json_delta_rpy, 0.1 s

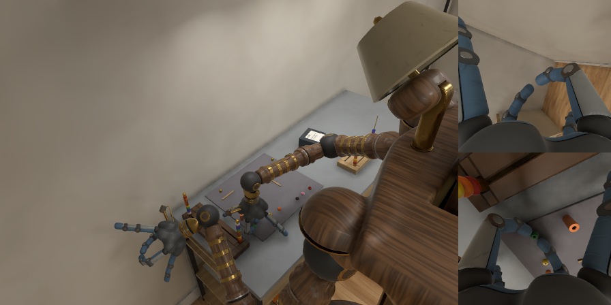R 550 36 854, 0 0 -100, 35 -93 0, 23, tips 0 -21 163, 146 0 157, 0 22 163, -146 0 158. L 646 510 1065, 43 83 -36, 79 -54 -28, 12, tips 0 16 163, 144 0 159, 0 -16 163, -143 0 160. Base. Camera -98 653 2023, 60 -49 -63, -69 -72 -10

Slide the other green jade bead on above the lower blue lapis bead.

{"right": {"position": {"x": 0.2, "y": 0.2, "z": -1.4}}}
